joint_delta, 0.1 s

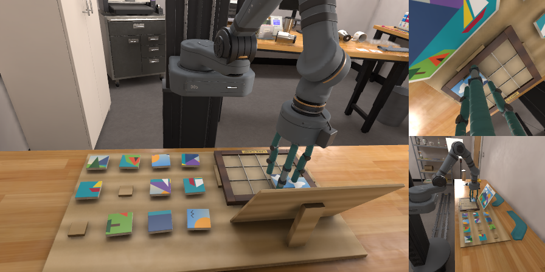R joints -33 18 29 119 -10 37 6, 503 168 54, 0 -1 -100, 0 -100 1, 59. Torso joints 736. Base. Camera 931 -130 483, -81 16 -56, 14 99 8

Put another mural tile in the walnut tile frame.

R502501502501506496496489
